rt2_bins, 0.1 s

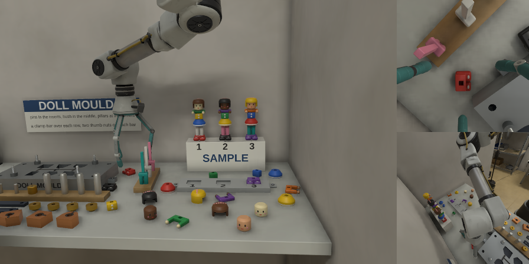R 516 -327 57, -1 0 -100, -4 100 0, 107, tips 0 -59 200, 53 31 200, -51 29 200. Base. Camera -541 -339 344, 96 -20 -20, -21 -98 -3

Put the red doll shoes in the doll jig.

0 130 130 125 128 128 128 129 128 132 128 126 126 128 131 127 128 128 128 128
